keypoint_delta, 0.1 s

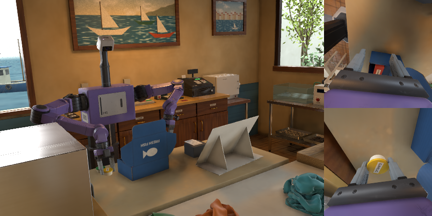R -319 635 1477, 16 96 -23, 82 0 57, 55. L -2 583 1849, -16 98 -12, 60 0 -80, 69. Base. Camera 726, -1 20 98, 100 5 0

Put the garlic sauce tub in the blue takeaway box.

R542476549503500503494500500 L500500500 B500500500
